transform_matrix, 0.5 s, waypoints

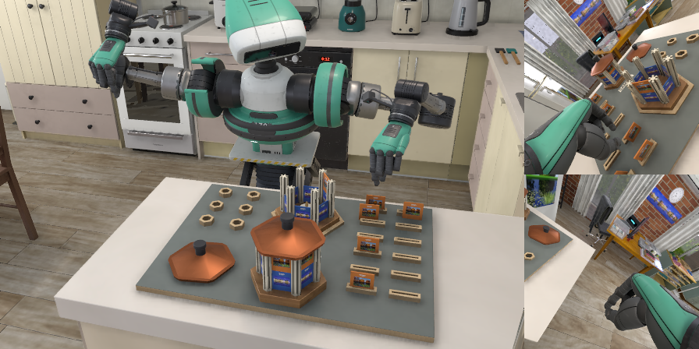R 399 -325 287, 0 0 -100, 99 -12 0, 0, tips 13 41 123, 19 51 125, 6 44 68, -10 41 60, -21 40 55. L 438 378 128, 9 0 -100, -93 36 -8, 4, tips 15 -33 125, 16 -61 126, 6 -43 74, -10 -40 66, -22 -39 59. Base. Camera 1543 412 718, -85 -25 -47, -27 96 -3
right matrix: 0.120 0.993 -0.001 0.399 0.993 -0.120 -0.001 -0.325 -0.002 -0.001 -1.000 0.287; gripper: 0.000; thumb: 0.013 0.041 0.123; index: 0.019 0.051 0.125; middle: 0.006 0.044 0.068; ring: -0.010 0.041 0.060; little: -0.021 0.040 0.055
left matrix: -0.361 -0.928 0.089 0.438 -0.932 0.363 -0.001 0.378 -0.031 -0.083 -0.996 0.128; gripper: 0.004; thumb: 0.015 -0.033 0.125; index: 0.016 -0.061 0.126; middle: 0.006 -0.043 0.074; ring: -0.010 -0.040 0.066; little: -0.022 -0.039 0.059
base: 0.000 0.000 0.000

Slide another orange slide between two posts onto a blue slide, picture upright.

right matrix: 0.120 0.993 -0.001 0.399 0.993 -0.120 -0.002 -0.325 -0.002 -0.001 -1.000 0.287; thumb: 0.014 0.043 0.123; index: 0.019 0.048 0.124
left matrix: 0.049 -0.994 0.094 0.424 -0.999 -0.049 0.005 0.461 0.000 -0.094 -0.996 0.096; little: -0.021 -0.039 0.059
